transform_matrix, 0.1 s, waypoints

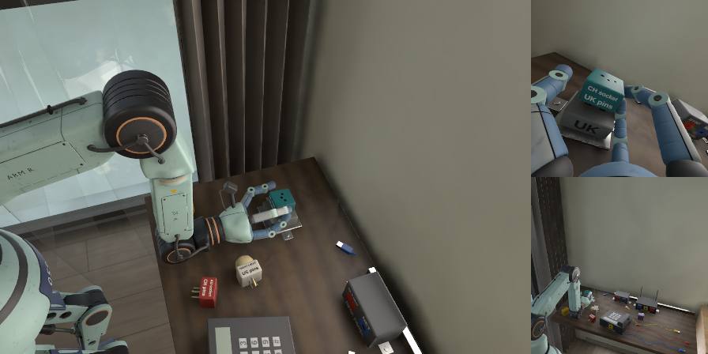R 566 -174 63, 98 -22 -2, -22 -98 -1, 51, tips 0 -77 143, 11 6 146, -9 7 145. Base. Camera 210 -587 847, 37 51 -78, 84 -54 4
matrix: 0.021 -0.216 0.976 0.566 -0.011 -0.976 -0.216 -0.174 1.000 -0.006 -0.023 0.063; gripper: 0.051; thumb: 0.000 -0.077 0.143; index: 0.011 0.006 0.146; middle: -0.009 0.007 0.145
base: 0.000 0.000 0.000

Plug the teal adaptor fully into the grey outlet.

matrix: 0.029 -0.207 0.978 0.565 -0.004 -0.978 -0.207 -0.173 1.000 0.002 -0.029 0.063; gripper: 0.056; thumb: 0.000 -0.069 0.146; index: 0.012 0.007 0.146; middle: -0.023 0.008 0.149
base: 0.000 -0.001 0.000
